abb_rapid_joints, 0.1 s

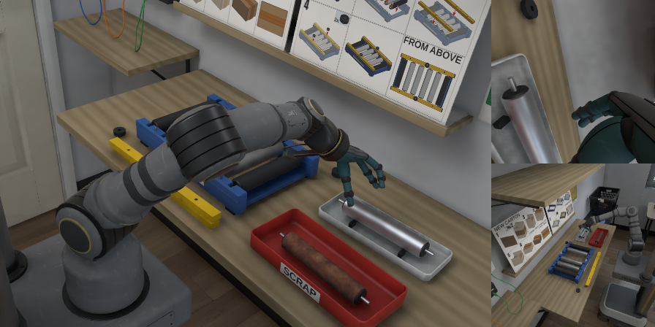R joints 72 42 75 107 -98 49 36, 543 -177 105, 1 -56 -83, 100 3 0, 79, tips 13 -6 105, 17 86 105, 3 85 105. Torso joints 455. Base. Camera -259 -650 766, 58 59 -56, 74 -68 5
MoveAbsJ [71.8,42.0,75.2,107.3,-98.2,48.8,36.3], vmax, fine, tool0;
g_MoveTo 79.2;
Set_thumb [13.0,-6.3,104.5];
Set_index [17.4,85.6,105.4];
Set_middle [3.5,85.3,105.5];
Set_torso [455.2];
Set_base [0.0,0.0,0.0];

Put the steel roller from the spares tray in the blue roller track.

MoveAbsJ [70.9,43.0,74.0,106.6,-99.3,48.5,36.5], vmax, fine, tool0;
g_MoveTo 77.3;
Set_thumb [13.0,-4.3,104.5];
Set_index [17.4,84.6,105.4];
Set_middle [3.5,83.3,105.5];
Set_base [0.1,0.0,0.0];
